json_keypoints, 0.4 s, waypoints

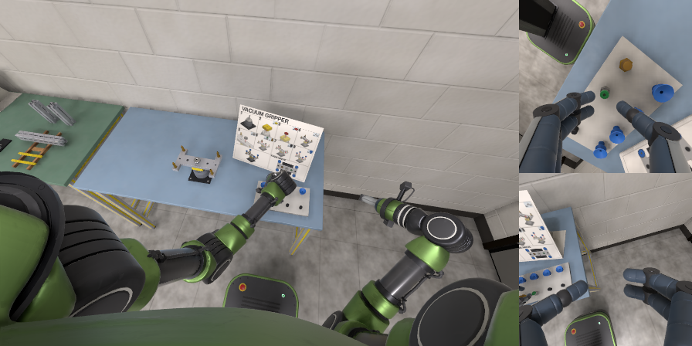R 443 -331 331, 59 -13 -80, -20 -98 1, 44, tips 0 -31 129, 12 30 131, -12 30 131. L 517 16 83, -5 -4 -100, 86 50 -7, 30, tips 0 24 145, 12 -23 146, -12 -23 147. Base. Camera 101 10 969, 51 9 -85, 18 -98 0
{"right": {"points": [372.3, -315.5, 426.6, 449.8, -299.7, 330.9, 436.8, -362.2, 331.3], "thumb": [0.0, -30.9, 129.3], "index": [11.5, 29.9, 130.8], "middle": [-11.5, 30.1, 131.0]}, "left": {"points": [523.0, 21.7, 202.7, 538.3, 28.9, 81.3, 495.2, 3.9, 84.7], "thumb": [0.0, 24.1, 145.4], "index": [11.5, -22.8, 146.4], "middle": [-11.5, -23.0, 146.7]}, "base": [0.0, 0.0, 0.000]}

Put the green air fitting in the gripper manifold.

{"right": {"points": [371.9, -315.2, 426.7, 449.5, -299.5, 331.1, 436.5, -361.8, 331.5], "thumb": [0.0, -30.7, 129.2], "index": [11.5, 30.0, 130.8], "middle": [-11.5, 30.2, 131.0]}, "left": {"points": [526.2, 18.8, 151.1, 539.1, 26.2, 29.4, 495.6, 1.9, 33.6], "thumb": [0.0, 23.7, 145.4], "index": [11.5, -22.6, 147.1], "middle": [-11.5, -22.6, 146.8]}}
